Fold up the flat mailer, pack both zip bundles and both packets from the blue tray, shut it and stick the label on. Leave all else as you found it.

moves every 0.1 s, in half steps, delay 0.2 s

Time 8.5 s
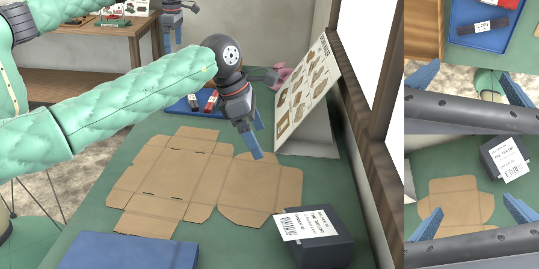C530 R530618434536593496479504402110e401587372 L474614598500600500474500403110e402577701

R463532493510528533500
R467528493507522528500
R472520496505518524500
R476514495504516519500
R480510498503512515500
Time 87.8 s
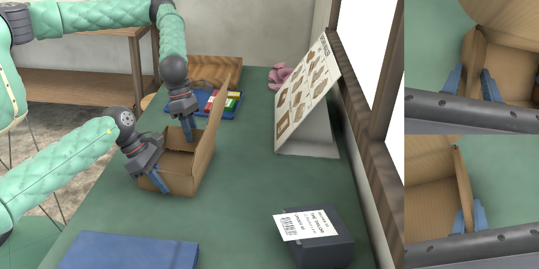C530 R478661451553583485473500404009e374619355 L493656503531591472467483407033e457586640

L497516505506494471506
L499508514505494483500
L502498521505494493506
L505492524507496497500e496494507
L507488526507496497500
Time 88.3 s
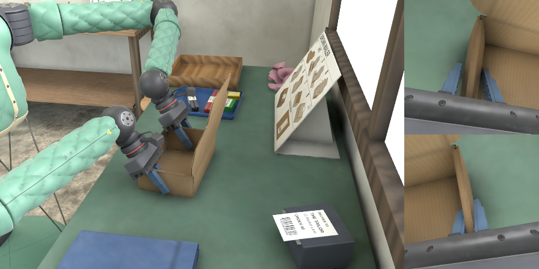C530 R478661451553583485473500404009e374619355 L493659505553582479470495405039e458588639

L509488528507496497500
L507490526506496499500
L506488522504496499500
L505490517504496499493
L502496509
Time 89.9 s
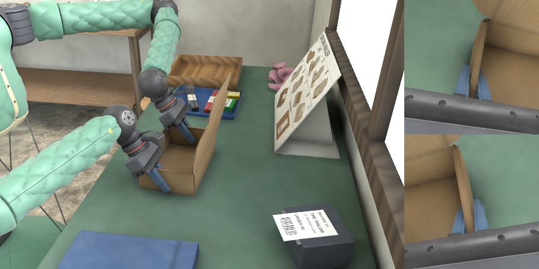C530 R478661452553584486474500404009e375619356 L494658508555582485473500404009e458587638

L498538500502500500497
L500542500502500500504
L500534498500500500500
hold
L502530498
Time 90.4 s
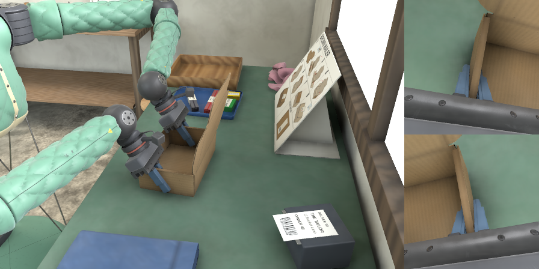C530 R478661452553584486473500404009e375619356 L493661508554583485474500404010e459588637

hold
hold
hold
R498502498500500500500 L498500498500500500500
hold
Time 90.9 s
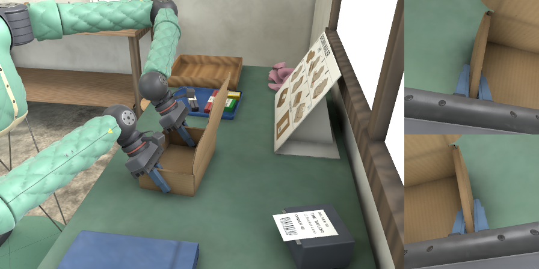C530 R478661452553584486473500404009e375619356 L493661508554583485474500404009e459588637

hold
L496500499
hold
hold
hold
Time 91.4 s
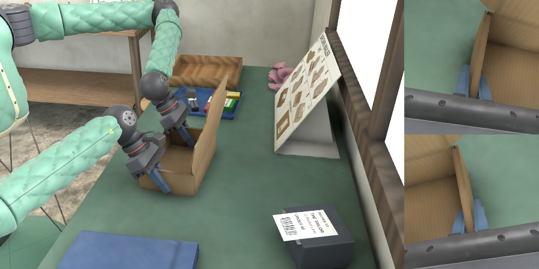C530 R478661451552584486473500404009e374619356 L494661507553583485473500404009e459588637

R498500500 L498498500
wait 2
R496500499
hold
R496500499500500500517 L496500499500500500515
hold
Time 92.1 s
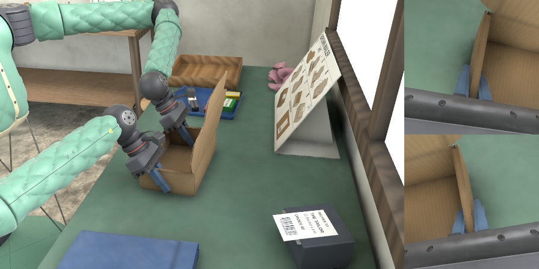C530 R478661452553584486473500404009e375619356 L493661507554583485473500404009e458588638

R498500498 L498500500
hold
hold
hold
R500494500499500496500 L500496498500500498500
R500484502 L502486500499500496500
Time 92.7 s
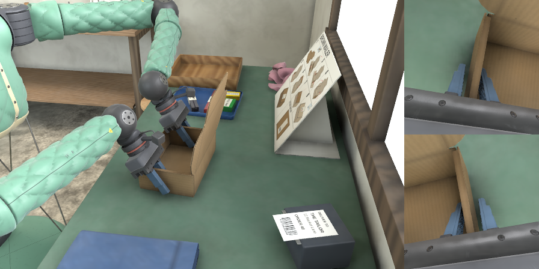C530 R478661452553584486473500404026e375619356 L493661507553583485473500404024e458588638

R495458505500500502500 L500460500
R487424505502500511500e524494513 L498424500500500498500e497470505
R481410502503490515503e524456505 L498404510502504500504e491456516
R480420498503474517500 L498404530505514503500e478456538
R483442493501456515509 L500434563511526506513e461472572
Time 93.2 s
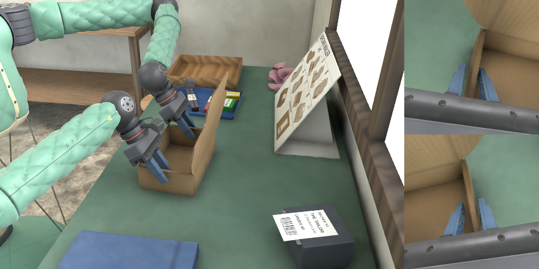C530 R476648453549586488476500403026e377614356 L494647508555582485473500404024e457580640

R485466491502440513500 L502464592515540509500e444486597
R488482487502434511505 L504484611518548512506e434492605
R486492489502430511500 L507490620522556513500e429496602
R486488487502430509506 L515480617524560513500e434496585
R484488487502432509500 L520474612525566515500e444494566
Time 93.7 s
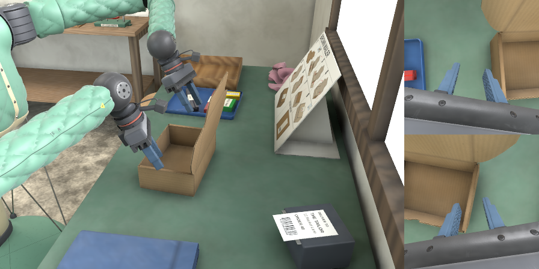C530 R473639451539591511525500403040e368605349 L495638532541589479441509420043e442574664

R486490487501436506504 L524474603527568516500
R488492489501434504500 L527484607529572518500
R489496492502434500500 L527498607529572518500
R494502499505432497500 L525514607527570516500e492510509
R497510504506432491504 L526532605527568516500e497510505
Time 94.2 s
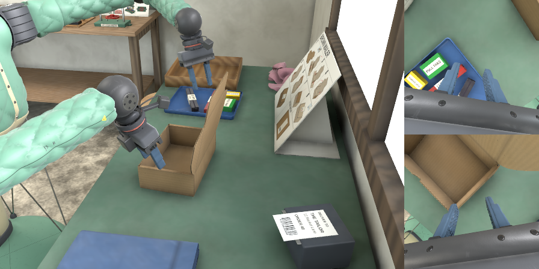C530 R470636449522592531575504434050e364604346 L502633560516597484405511471043e430572679

R500522512506442491500 L521554590524560513500e507516495
R501532515504456491500 L516566573520548510500
R503540517503474495500 L510562553515536507500
R502542513 L505544534509524504500
R500540510 L503520515506510501500
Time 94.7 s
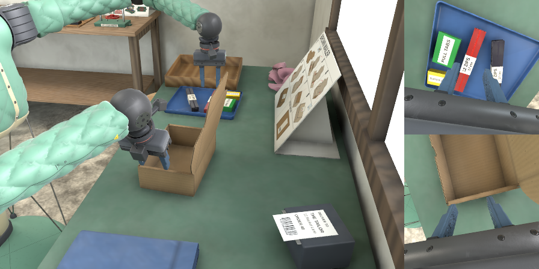C530 R471643452512590542596500473054e365610348 L508647582500600498402501519043e428575681

R499530504
hold
L498500498500500500500
hold
R498518502
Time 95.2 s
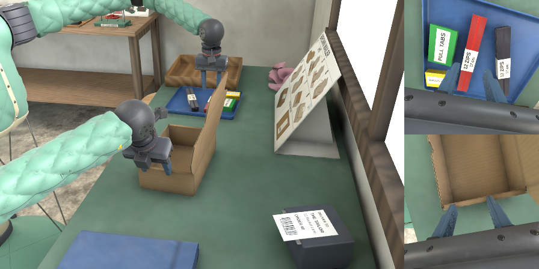C530 R471647453512589543596500474054e366612349 L508649584500600500403500524043e428576681

hold
hold
L497496495
hold
hold
hold
